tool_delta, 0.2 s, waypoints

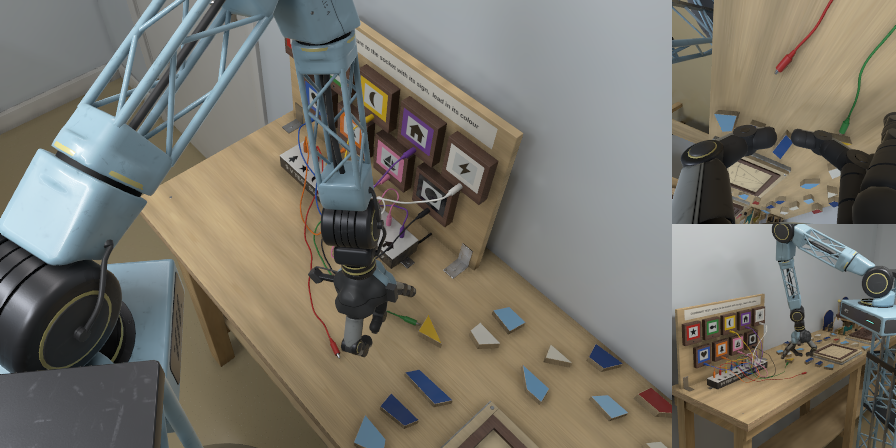R 66 1068 537, 15 96 -25, 46 16 88, 17, tips 0 -21 157, 30 125 157, 0 19 160, -30 125 157. Base. Camera 1156, 0 80 60, 100 0 0

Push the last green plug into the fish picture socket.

R480560508487492503501t500500500i500499501m500500500r500500500 B500500500
